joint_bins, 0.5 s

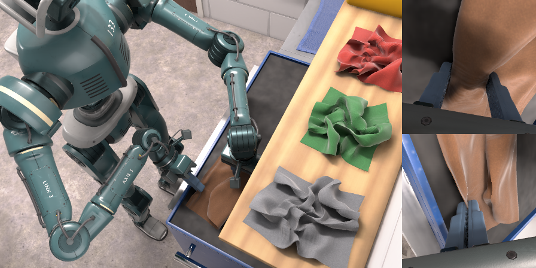R joints 59 37 -88 129 20 -92 -1, 421 -103 410, 64 -1 -77, 77 0 64, 2. L joints 69 4 -73 67 64 -95 -32, 517 -9 403, 0 0 -100, -100 0 0, 45. Torso joints 499. Base. Camera 736 -403 1417, -34 39 -86, 86 49 -12

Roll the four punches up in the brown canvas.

128 128 128 128 128 128 128 8 130 126 128 123 128 128 124 82 128 128 128 128
